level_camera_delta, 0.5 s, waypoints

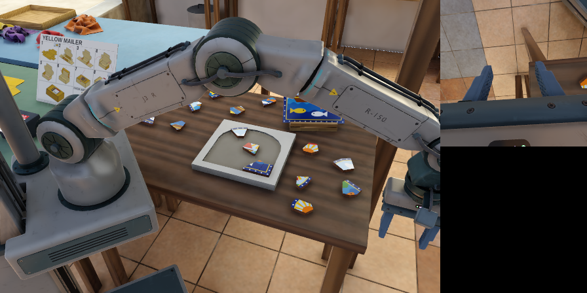R 333 547 401, 0 100 0, -92 0 40, 60. Base. Camera 690, -2 62 79, 100 3 0

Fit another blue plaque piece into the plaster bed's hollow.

R499499499 B553500498
